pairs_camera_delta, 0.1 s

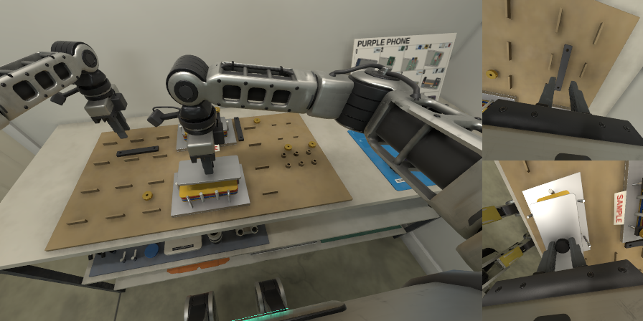R -81 9 447, 0 65 76, -14 -75 64, 25. L -361 -92 557, 0 64 77, -20 -75 63, 27. Base. Head -10 50. Camera 476, 0 -64 -76

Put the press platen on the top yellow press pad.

R: position x=-5 y=+12 z=+13 rotation rx=+0.0 ry=-1.3 rz=-1.5 grip=-25 | L: position x=+0 y=+0 z=+0 | base forward=+0 left=+0 turn_left=+0.0
